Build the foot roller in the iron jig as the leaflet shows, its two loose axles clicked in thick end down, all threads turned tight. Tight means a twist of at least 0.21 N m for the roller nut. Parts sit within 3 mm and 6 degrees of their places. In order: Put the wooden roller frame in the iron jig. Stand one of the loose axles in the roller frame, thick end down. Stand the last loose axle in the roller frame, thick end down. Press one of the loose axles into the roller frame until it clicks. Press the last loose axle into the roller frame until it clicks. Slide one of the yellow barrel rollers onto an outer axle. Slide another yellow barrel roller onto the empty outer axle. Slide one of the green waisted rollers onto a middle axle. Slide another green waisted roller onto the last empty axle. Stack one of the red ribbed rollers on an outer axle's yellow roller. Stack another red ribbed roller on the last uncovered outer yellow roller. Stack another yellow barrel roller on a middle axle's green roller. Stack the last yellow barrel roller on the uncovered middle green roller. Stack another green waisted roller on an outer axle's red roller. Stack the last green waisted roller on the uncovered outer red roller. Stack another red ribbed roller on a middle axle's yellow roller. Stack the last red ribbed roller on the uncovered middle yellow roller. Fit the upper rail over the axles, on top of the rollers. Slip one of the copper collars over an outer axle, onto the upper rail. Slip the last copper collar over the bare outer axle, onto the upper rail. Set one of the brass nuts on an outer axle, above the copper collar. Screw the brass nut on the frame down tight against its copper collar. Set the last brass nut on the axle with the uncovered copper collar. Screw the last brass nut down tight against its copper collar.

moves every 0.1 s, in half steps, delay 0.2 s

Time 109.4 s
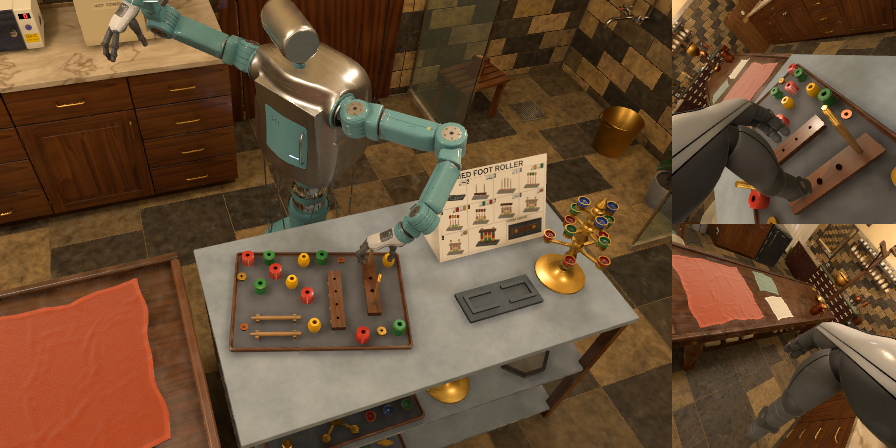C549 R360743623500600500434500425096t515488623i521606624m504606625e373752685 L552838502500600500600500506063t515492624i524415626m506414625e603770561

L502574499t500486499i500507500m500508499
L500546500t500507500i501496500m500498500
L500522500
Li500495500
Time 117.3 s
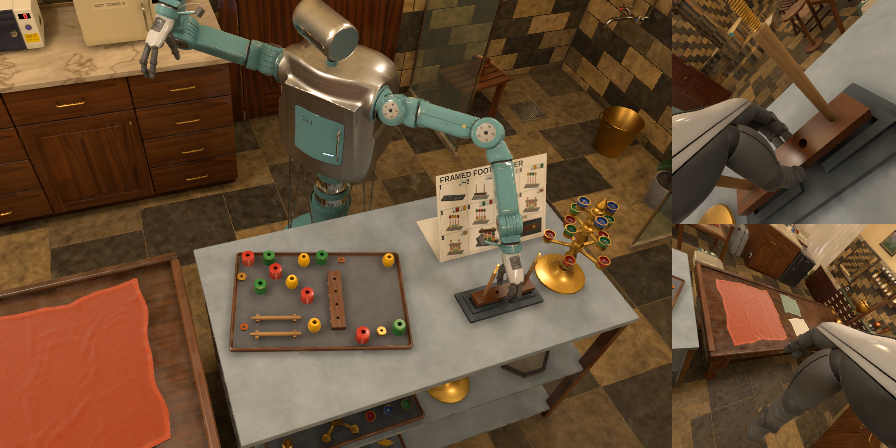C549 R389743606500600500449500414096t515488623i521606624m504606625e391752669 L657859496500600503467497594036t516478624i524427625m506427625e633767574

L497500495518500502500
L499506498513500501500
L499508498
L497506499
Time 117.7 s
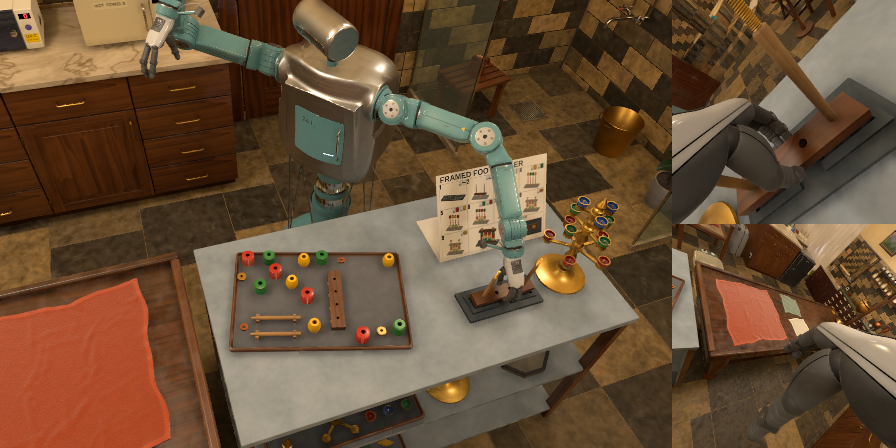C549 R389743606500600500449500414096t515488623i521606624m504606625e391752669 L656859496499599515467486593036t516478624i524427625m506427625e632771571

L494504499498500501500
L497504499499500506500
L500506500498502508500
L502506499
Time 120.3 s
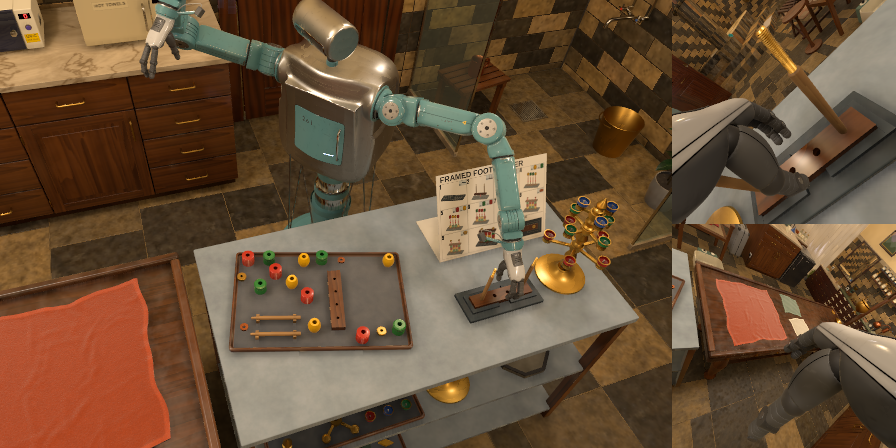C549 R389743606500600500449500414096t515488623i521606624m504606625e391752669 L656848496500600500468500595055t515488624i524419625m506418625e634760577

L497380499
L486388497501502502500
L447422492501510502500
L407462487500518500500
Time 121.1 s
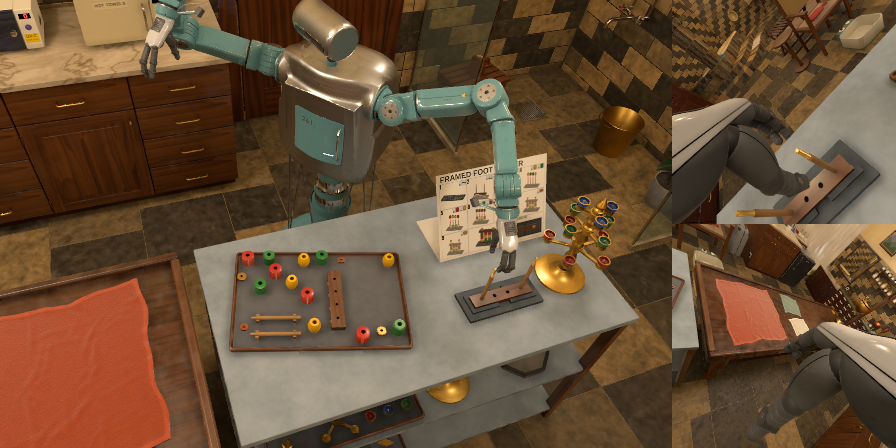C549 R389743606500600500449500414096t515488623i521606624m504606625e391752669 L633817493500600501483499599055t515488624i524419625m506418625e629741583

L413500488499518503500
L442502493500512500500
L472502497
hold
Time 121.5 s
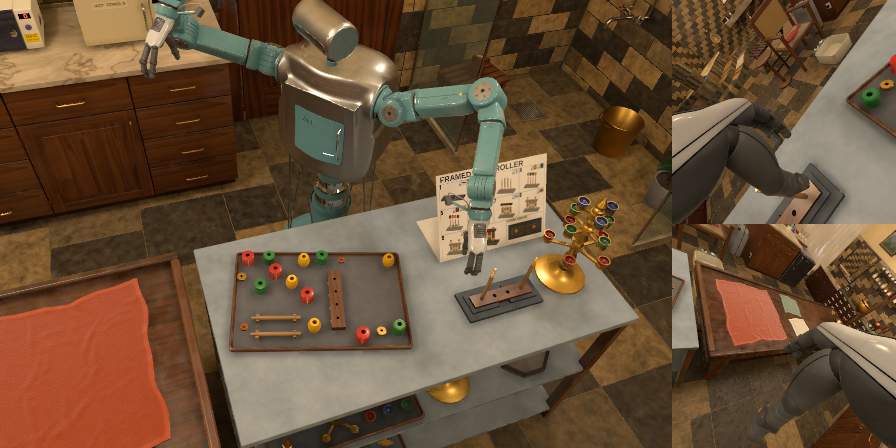C549 R389743606500600500449500414096t515488623i521606624m504606625e391752669 L614817491501600501496499600055t515488624i524419625m506418625e626738579

hold
hold
B501499500
B506497497
B516492493
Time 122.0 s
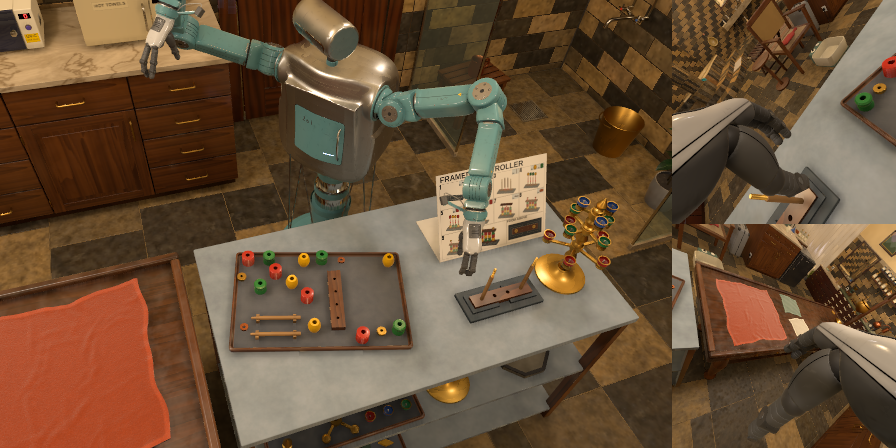C549 R389743606500600500449500414096t515488623i521606624m504606625e391752669 L613817491500600501497499600055t515488624i524419625m506418625e626738579

B528487488
B539482484
B547478481
B552475479
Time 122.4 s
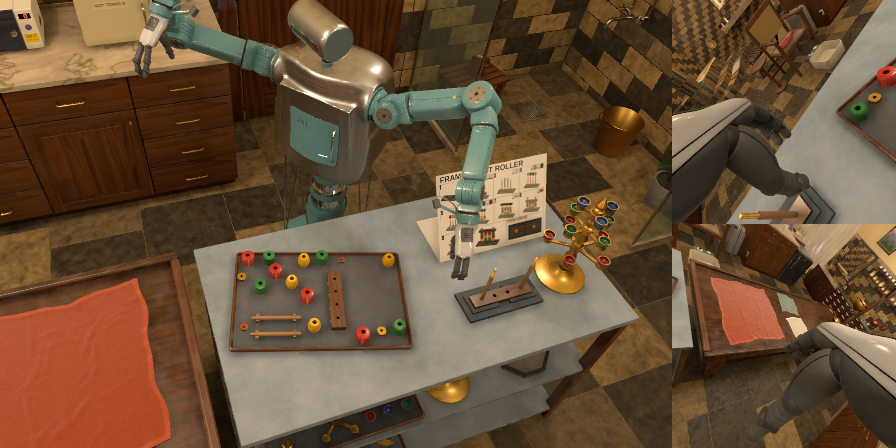C549 R380743605500600500446500416096t515488623i521606624m504606625e381752667 L600817483500600500500500600055t515488624i524419625m506418625e613738569

B554473478
B554473477
B553474478
B548477480
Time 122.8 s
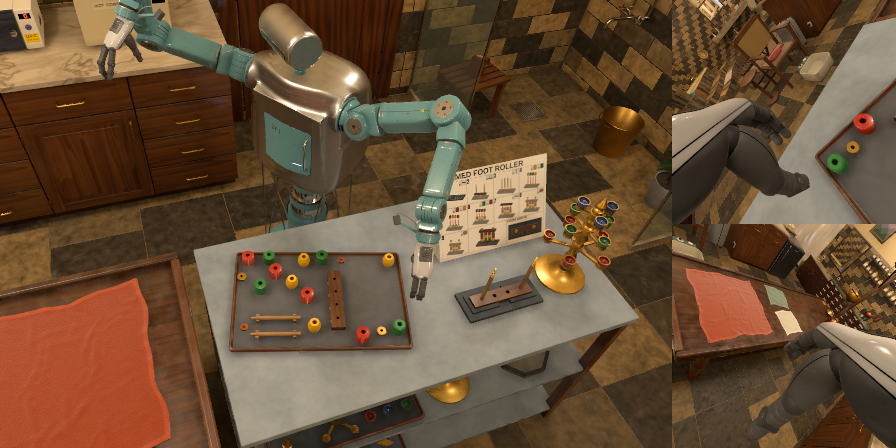C549 R355743600500600500441500419096t515488623i521606624m504606625e360752662 L566817464500600501506499600055t515488624i524419625m506418625e584738549

B541480483
B532485486
B521490491
B510495496
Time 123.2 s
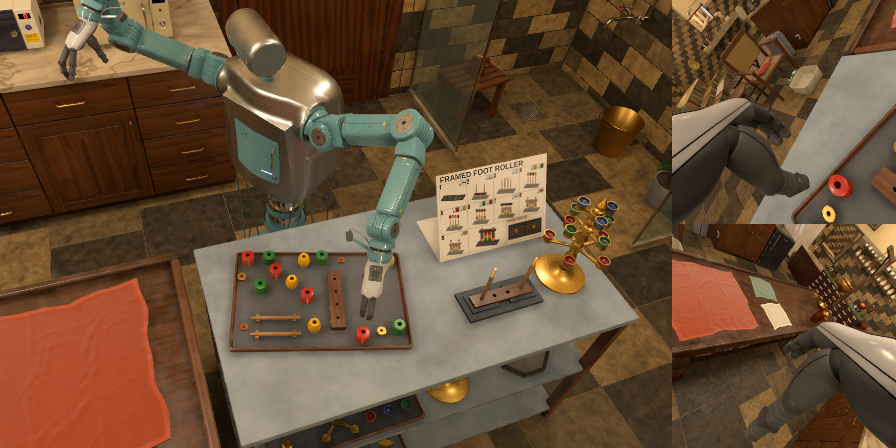C549 R331744598500600500436500423096t515488623i521606624m504606625e343752660 L533817449501600501512499599055t515488624i524419625m506418625e561738534

hold
hold
hold
hold
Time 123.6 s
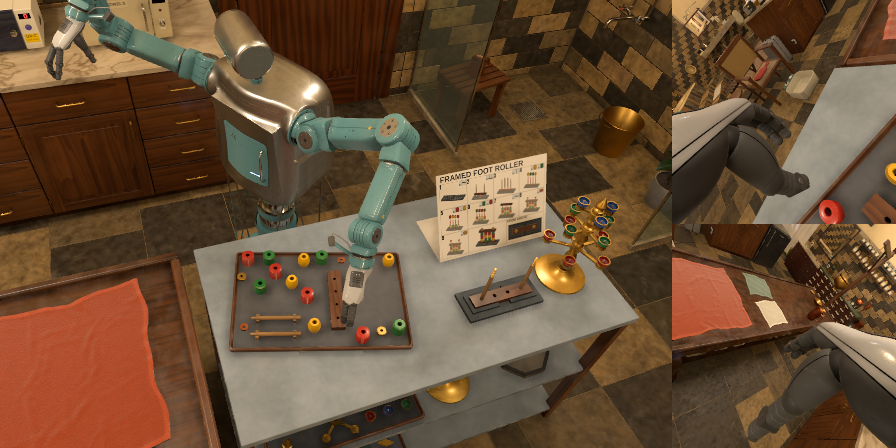C549 R328743598500600500435500424096t515488623i521606624m504606625e341752660 L530817447500600501513499599055t515488624i524419625m506418625e557738532

hold
hold
hold
L479500494500498500500t500495500i500504500m500503500
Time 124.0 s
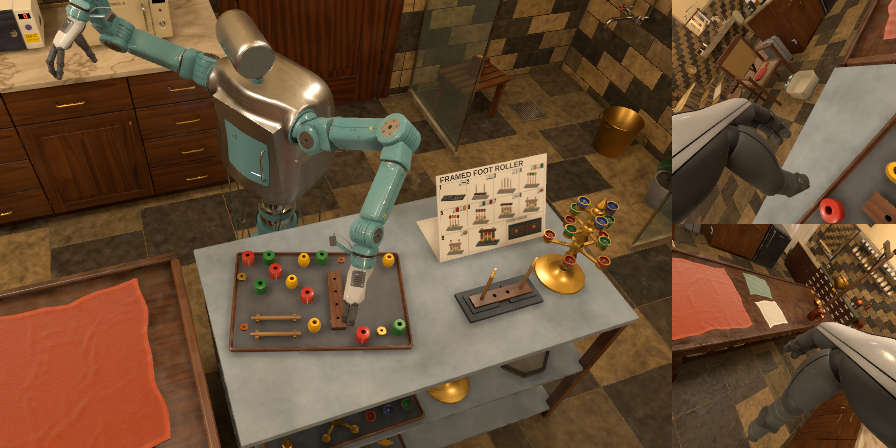C549 R329743598500600500435500424096t515488623i521606624m504606625e341752660 L530817447500600501513499599055t515488624i524419625m506418625e557738532

L455502487500496500500t500489500i500510500m500509500
L422506480500494500500t500488500i500512500m500512500
L396512478500492500500t500495500i500502500m500502500
L386526485500490500500t501482496i499507498m500507498e438504440
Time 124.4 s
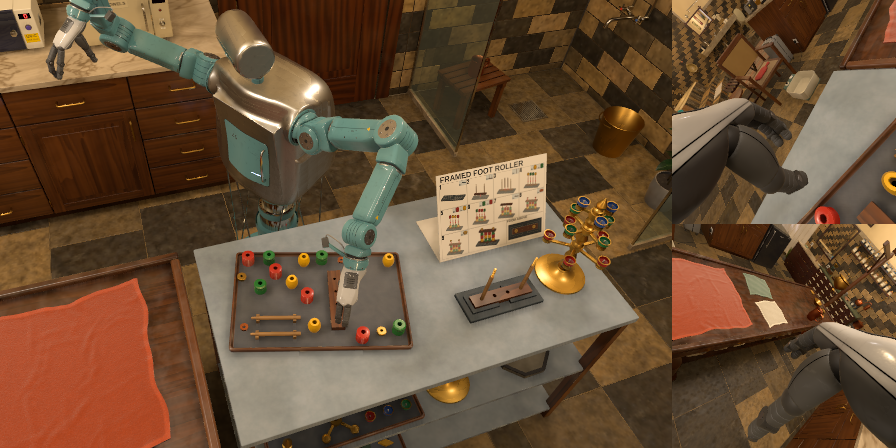C549 R328743598500600500435500424096t515488623i521606624m504606625e341752660 L521818445500600501511499599039t515480625i524427626m506426625e553738527

L386542495498488501500t500498500i500502500m500503500e433508439
L393560509498490501500t501490498i499508499m500507499e435518442
L404576521499492503500t499506502i500499501m500499502e441528448
L419588533499492503500i500499500m500499501
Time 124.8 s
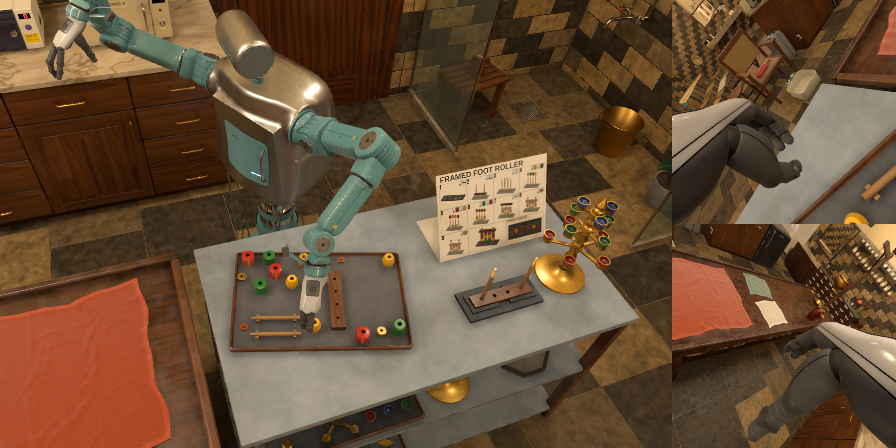C549 R328743598500600500435500424096t515488623i521606624m504606625e341752660 L494828444501600501502499600023t516470623i523433625m506432624e539740514

L427594539498492501500t499506501
L431596541498492501500
L439594538499494503500
L460576527
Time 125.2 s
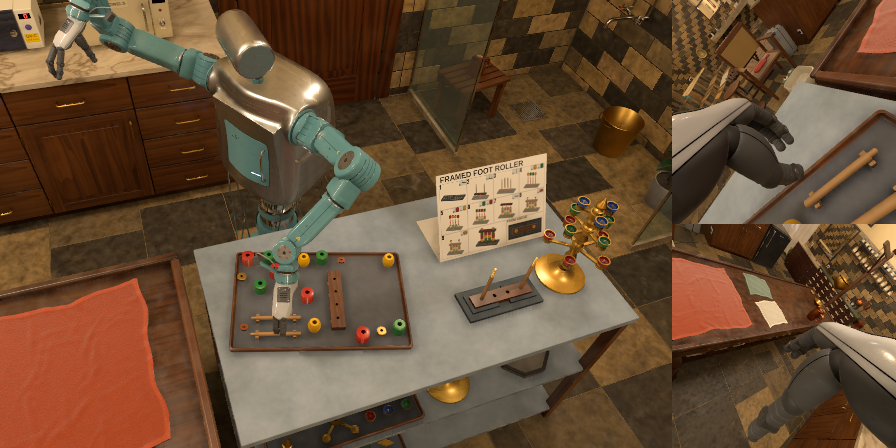C549 R328743598500600500435500424096t515488623i521606624m504606625e341752660 L480846451501600500497500600030t515475624i523431625m506430625e526749504

L483556514501498502500
L495528503
L500510500
hold
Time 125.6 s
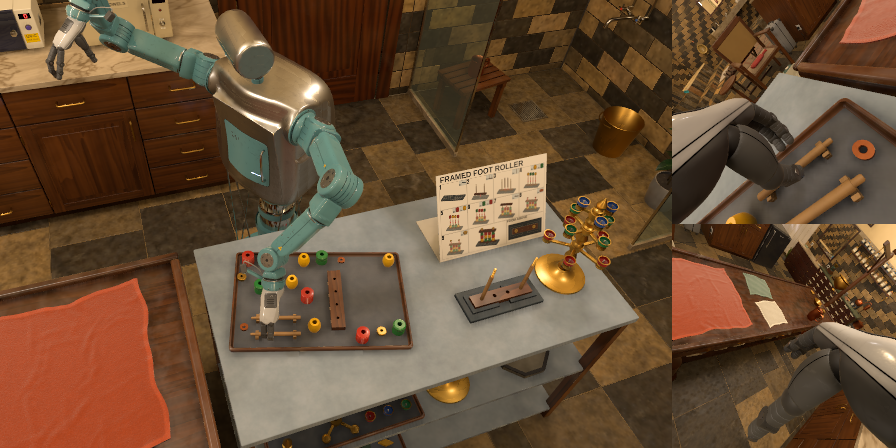C549 R328743598500600500435500424096t515488623i521606624m504606625e341752660 L475858455500600500495500600030t515476624i523431625m506430625e519757500

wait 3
Lt500499500m500501500
Lt501490498i500503499m500505498
Lt500497500i500501500m500503500
Lt501494499i500502500m500503499
Lt501484496i499508499m500507498
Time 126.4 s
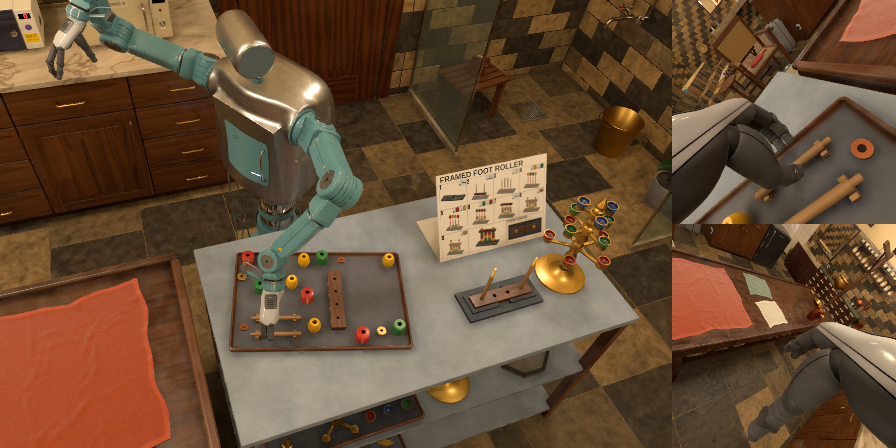C549 R328743598500600500435500424096t515488623i521606624m504606625e341752660 L475858455500600500495500600024t515472624i523432625m506433625e519757500

Lt500502500i500499500m500499500
L500506500t500493498i500503499m500504499
L501518502t499511503i501497501m500496502
L501528502
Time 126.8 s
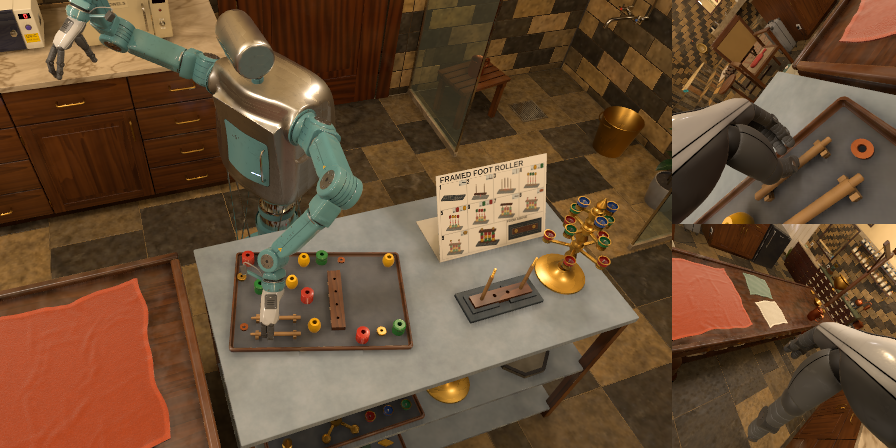C549 R328743598500600500435500424096t515488623i521606624m504606625e341752660 L475858455500600500495500600014t516464622i523435624m506436624e519757500

L501532502
L500524500
Lt500501500
hold
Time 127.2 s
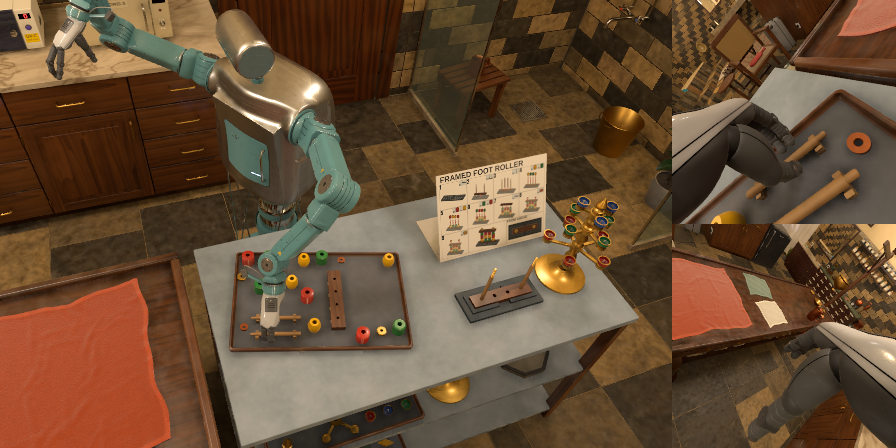C549 R328743598500600500435500424096t515488623i521606624m504606625e341752660 L475865455500600500495500600024t515473625i524434625m506434625e517761499

hold
Lt500494500i500505500m500505500
hold
Li500505500m500505500
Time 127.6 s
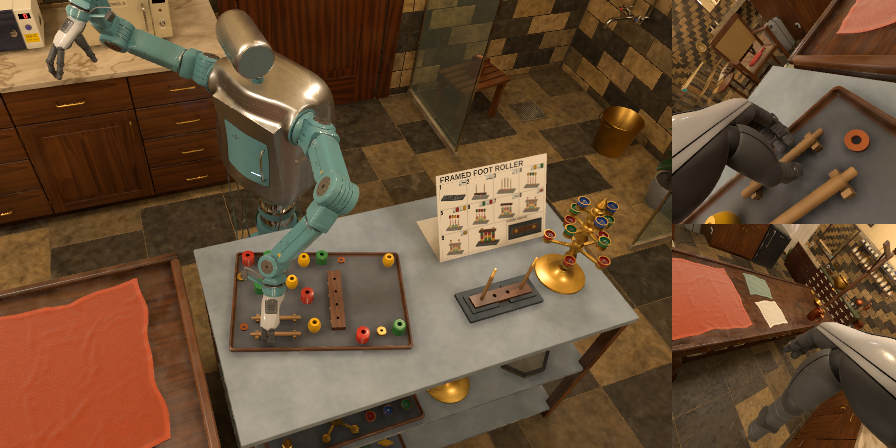C549 R328743598500600500435500424096t515488623i521606624m504606625e341752660 L475865455500600500495500600020t515471625i524436625m506436626e517761499

Lt500495500i500505500m500505500
Lt500495500i500505500m500505500
Lt500495500i500505500m500505500
Lt500499500i500502500m500501500
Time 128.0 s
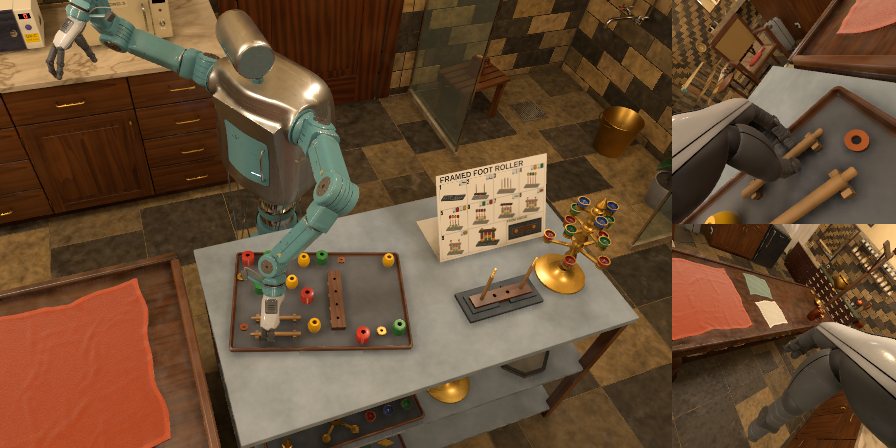C549 R328743598500600500435500424096t515488623i521606624m504606625e341752660 L475865455500600500495500600010t515466625i524441626m506441626e517761499

Lt501493498i499502499m500503498
Lt501488496i499505498m499505497
Lt502484494i498507497m499507496
hold
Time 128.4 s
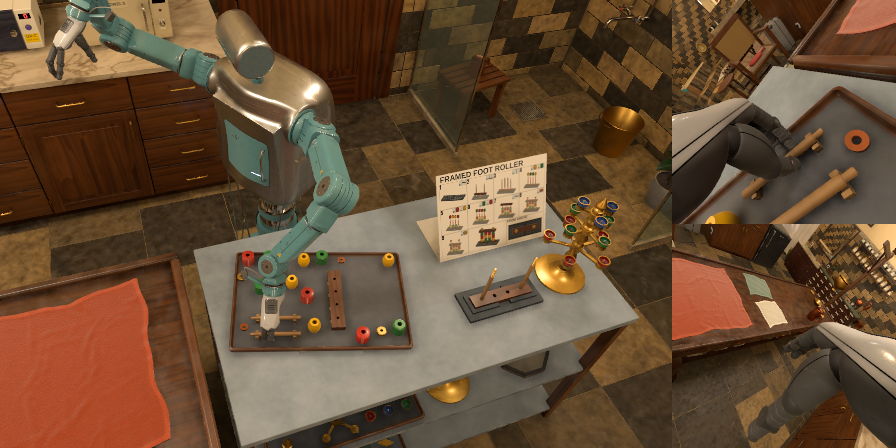C549 R328743598500600500435500424096t515488623i521606624m504606625e341752660 L475865455500600500495500600008t515465625i524442626m507442625e517761499

Lt501485495i499508498m500508497
hold
hold
hold
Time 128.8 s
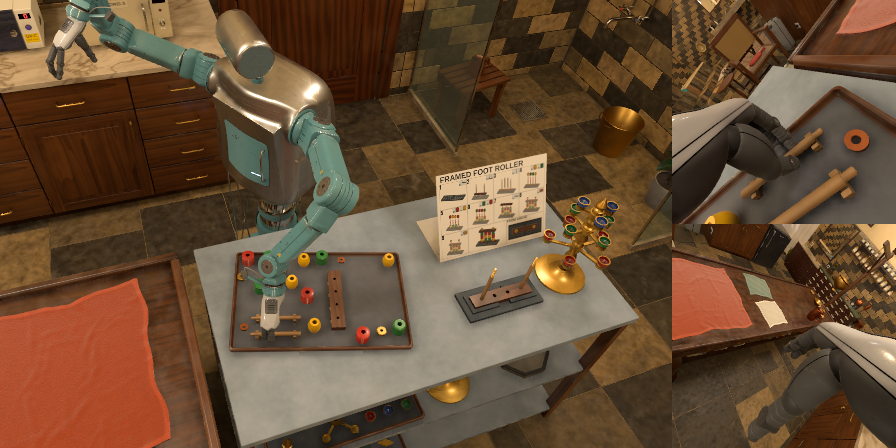C549 R328743598500600500435500424096t515488623i521606624m504606625e341752660 L475865455500600500495500600007t515464624i524442626m507442625e517761499

L500480500e502484506
L498454494497500502500e514466510
L495426474491496511500
L492408455484494520500
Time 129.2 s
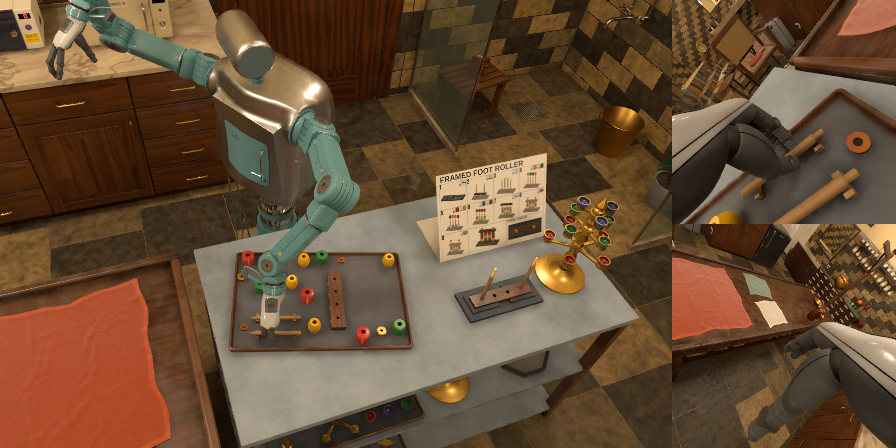C549 R328743598500600500435500424096t515488623i521606624m504606625e341752660 L475860455499600499495501600007t515464625i524443626m507442626e519758500

L489400437480494528500
L487400430475492531500
L491398429473492532500
L498398432472494531500
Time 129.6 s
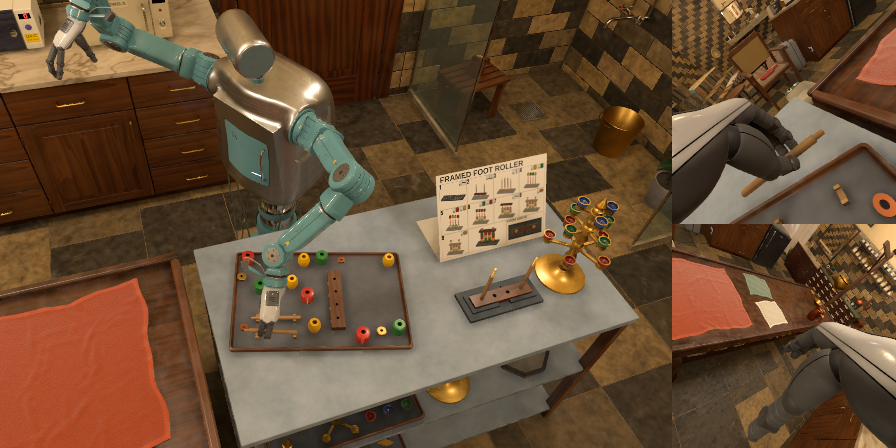C549 R328743598500600500435500424096t515488623i521606624m504606625e341752660 L471836440478596482488516598007t515464625i524443626m507442626e530754504

L507396435472494531500
L515394440474492529500
L527392443473490528500
L536394449472488526500
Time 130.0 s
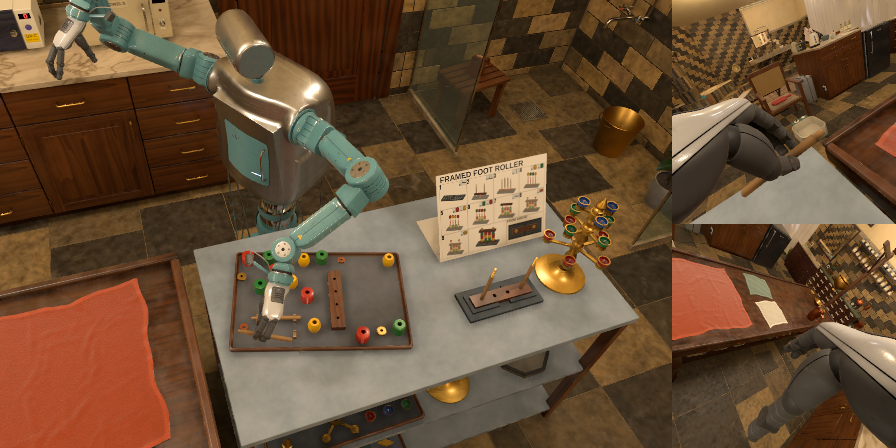C549 R328743598500600500435500424096t515488623i521606624m504606625e341752660 L472816427461585465479529593007t515464625i524443626m507442626e540756508

L547396454472488526500
L553396460472488523500
L560398464474488522500
L567402467473488521500
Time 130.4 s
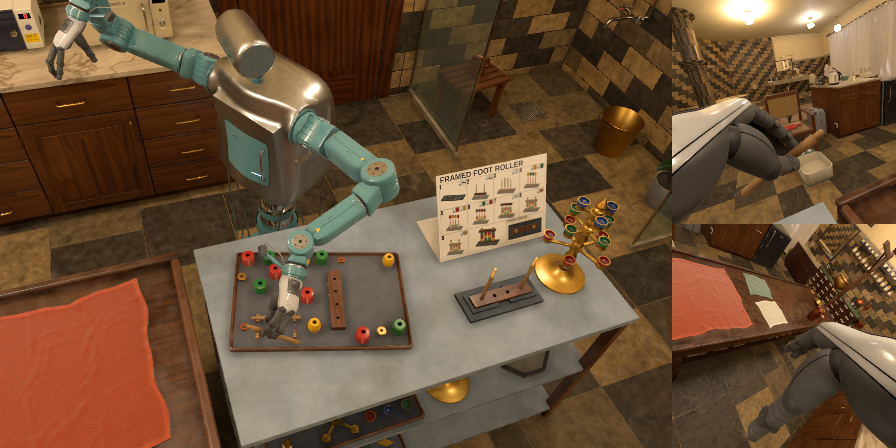C549 R328743598500600500435500424096t515488623i521606624m504606625e341752660 L481793416451568446465542584007t515464625i524443626m507442626e549761512

L574406474473486521500
L583410480475484519500
L590416488476484518500
L597422493476484518500
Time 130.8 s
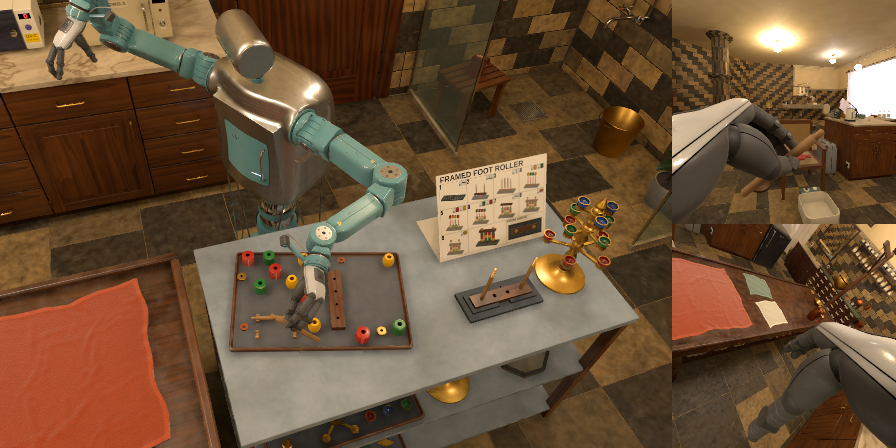C549 R328743598500600500435500424096t515488623i521606624m504606625e341752660 L497771410448548429450550571007t515464625i524443626m507442626e556770517

L601428500476482518500
L603432503478482517500t502484495i498507497
L607438508480480516500
L610444513478480514500
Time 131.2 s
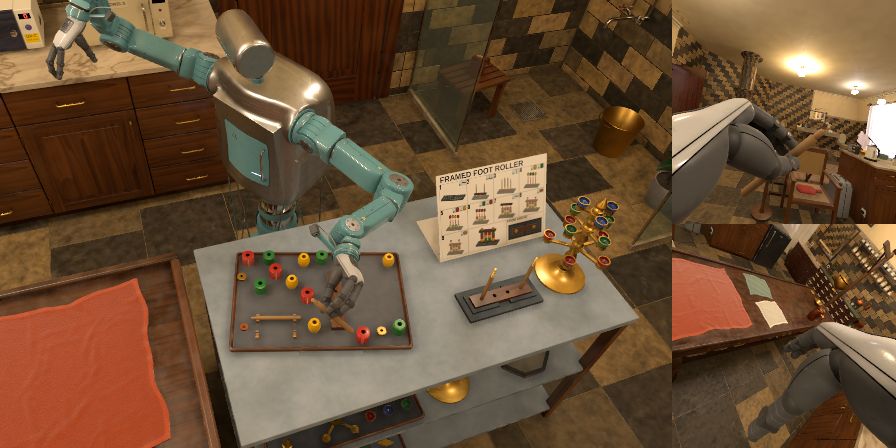C549 R328743598500600500435500424096t515488623i521606624m504606625e341752660 L518754409453529417435553555007t515464625i524443626m507442626e559782520

L613454518478480514500
L617462523481478515500
L617470530483478514500
L617480535483478514500e500540514
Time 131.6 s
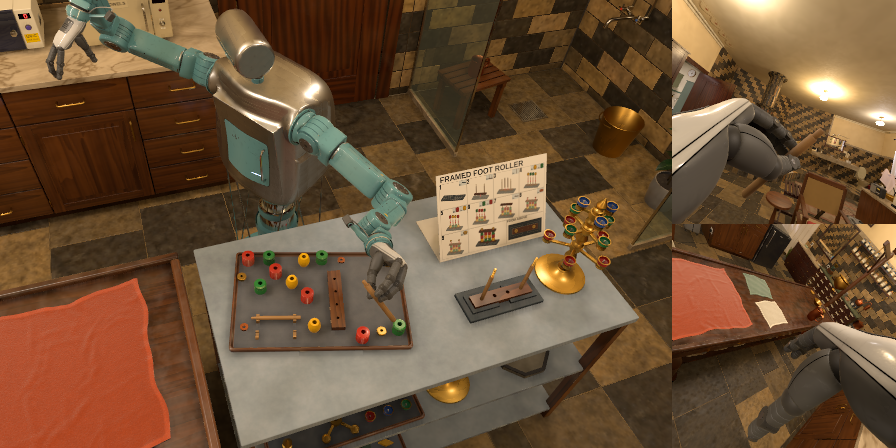C549 R328743598500600500435500424096t515488623i521606624m504606625e341752660 L543743412464511407423552536007t515464625i524442625m507442626e559792523

L617488538484478516500e500536514
L616492540486478514500e497534514
L617496545487476513500e493532512
L616504548487476513500e492532510
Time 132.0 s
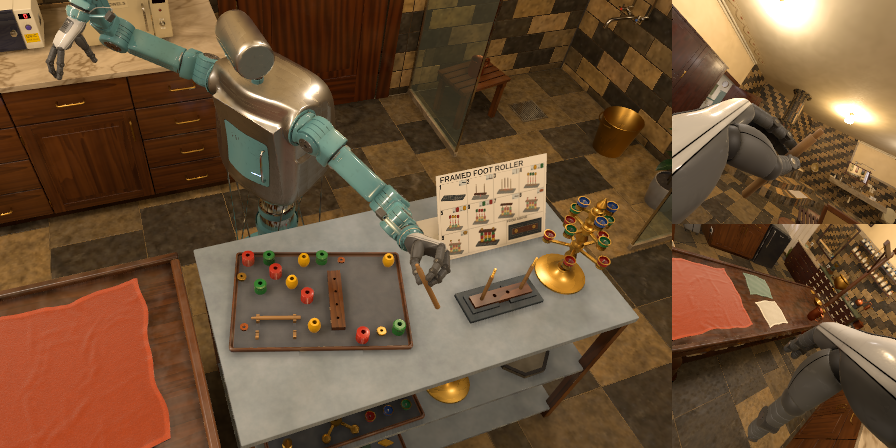C549 R328743598500600500435500424096t515488623i521606624m504606625e341752660 L569739420479497402413546518007t515464625i524442625m507442626e559800526

L613514550486476512500e491534511
L609522555489476512500
L604530558492476513500
L600540560492476513500
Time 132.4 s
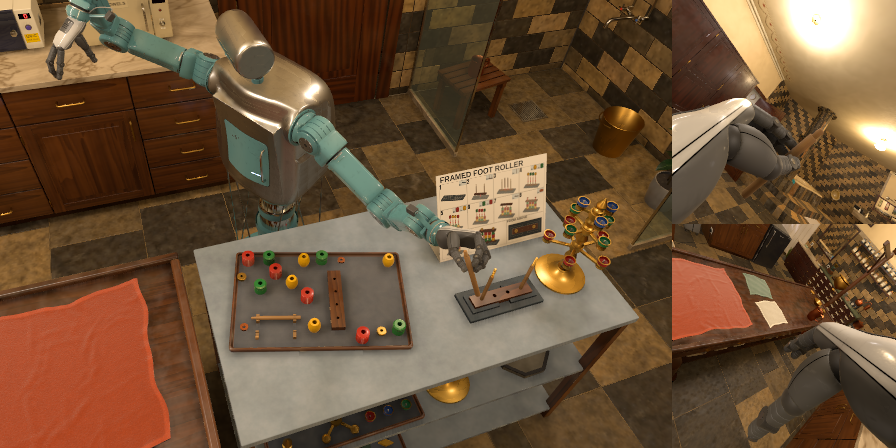C549 R328743598500600500435500424096t515488623i521606624m504606625e341752660 L594742431497487401408539498007t515464625i524442625m507442626e558807529

L597546563493476512500e487534513
L594552565494476513500e491530516
L589554565494476513500e487528513
L588558566494478513500
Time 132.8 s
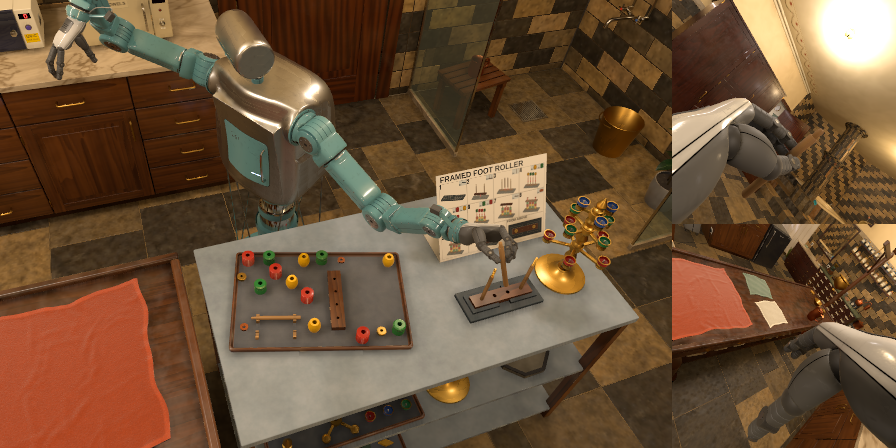C549 R328743598500600500435500424096t515488623i521606624m504606625e341752660 L616751445515483403406529480007t515464625i524442625m507442626e555814532

L583564567497478514500
L577570569499476513500
L568576570499476513500
L559582571499478513500e481530511
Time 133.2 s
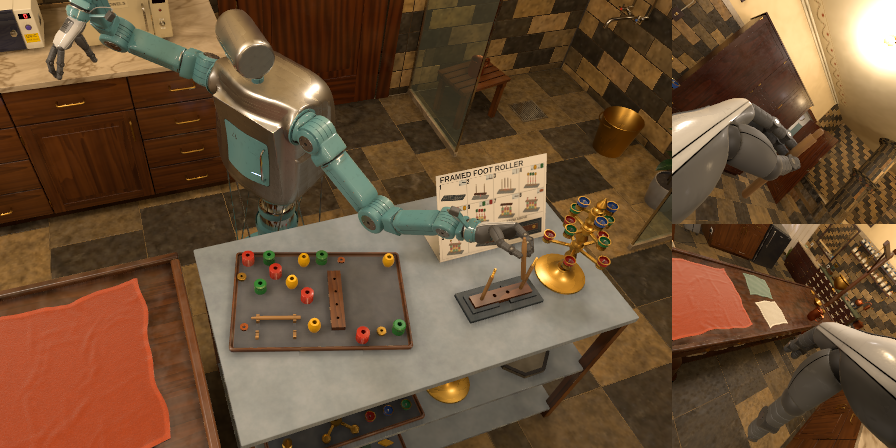C549 R328743598500600500435500424096t515488623i521606624m504606625e341752660 L635765460533483407409520464007t515464625i524442625m507442626e552820534

L552588571502480513500
L547590570503480515500
L542592570503480515500
L538596571504480514500
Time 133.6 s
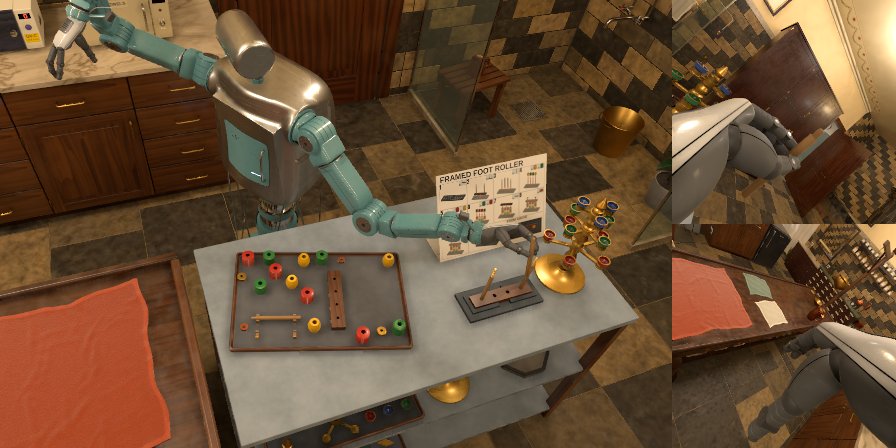C549 R328743598500600500435500424096t515488623i521606624m504606625e341752660 L647784475548488413414511451007t515464625i524442625m507442626e548826537

L538596571504480514500
L538596571503480515500e484514506
L536598565502482513500
L532606558502486511500
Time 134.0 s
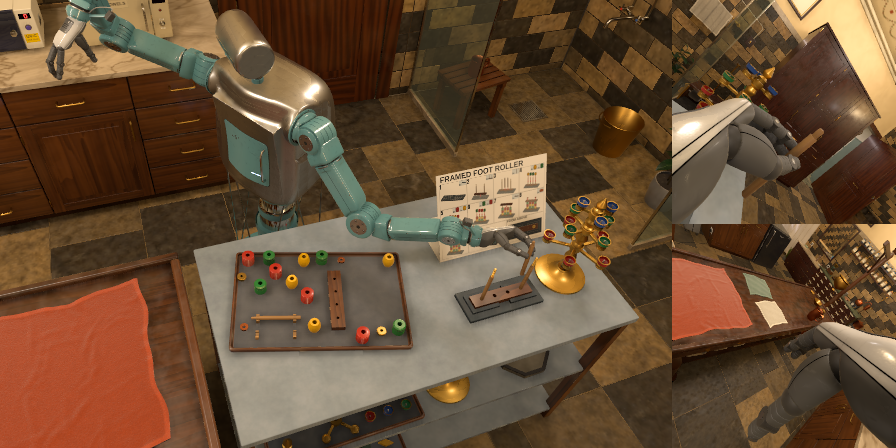C549 R328743598500600500435500424096t515488623i521606624m504606625e341752660 L656804491561496421421504439007t515464625i524442625m507442626e544830539

L520612537500490507500
L508614516
L500592500501498502500
L499562498
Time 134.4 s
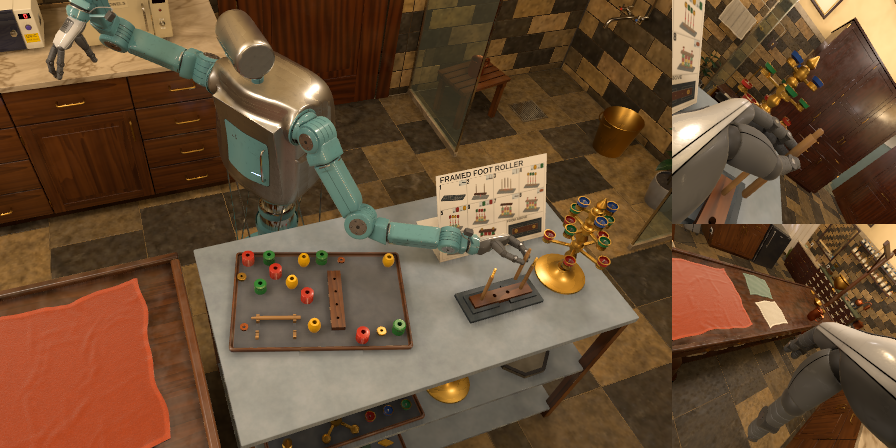C549 R328743598500600500435500424096t515488623i521606624m504606625e341752660 L661828499567499425425500433007t515464625i524442625m507442626e541830536

L500530500
hold
hold
hold
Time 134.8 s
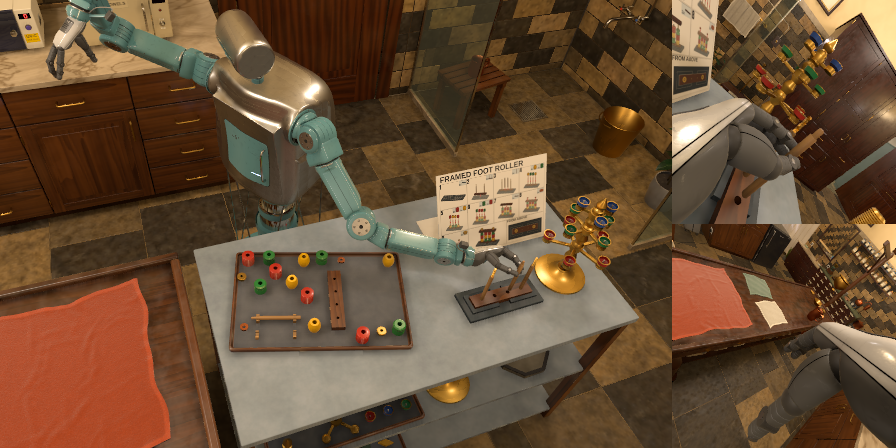C549 R328743598500600500435500424096t515488623i521606624m504606625e341752660 L661837499567500426426500433007t515464625i524442625m507442626e542828534

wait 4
L500504500
L500510500
L500512500498500501500
L500512500
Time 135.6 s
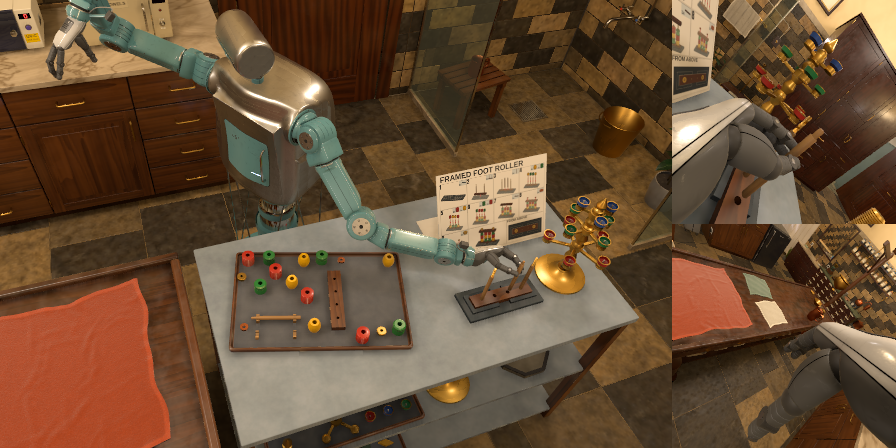C549 R328743598500600500435500424096t515488623i521606624m504606625e341752660 L661838499567500426426500433007t515464625i524442625m507442626e542828533

hold
L498504501
hold
hold
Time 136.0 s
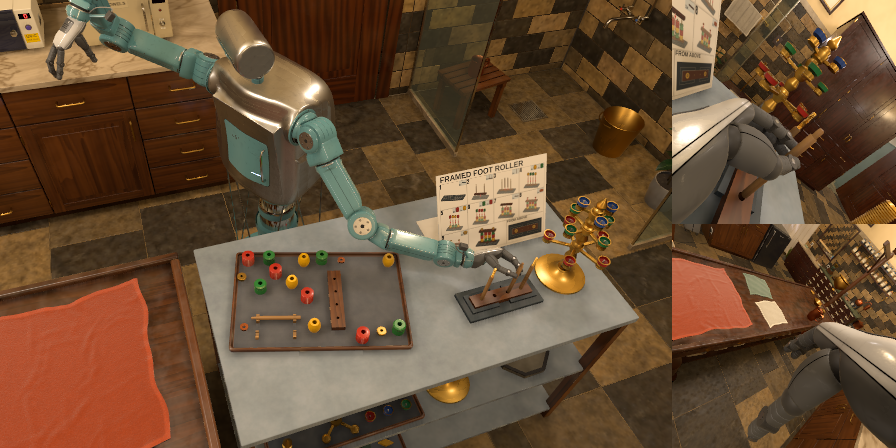C549 R328743598500600500435500424096t515488623i521606624m504606625e341752660 L661839499567500426426499433007t515464625i524442625m507442626e542828533

hold
L499502498
L497504499
L498504501
L500506500
